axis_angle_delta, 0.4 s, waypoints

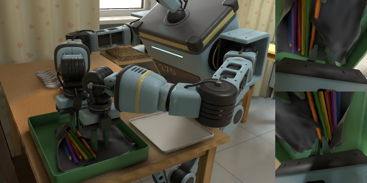R 573 0 21, 0 1 -100, 99 -12 0, 9. L 557 127 22, -1 1 -100, -99 12 1, 24. Base. Camera 919 730 506, -58 -71 -40, -78 62 5

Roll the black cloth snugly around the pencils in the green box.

right position: 0.0 0.0 0.0; rotation: -0.54 -0.81 0.25 0.1; gripper: 0.8
left position: -0.1 0.0 -0.3
base: 0.0 0.0 0.0
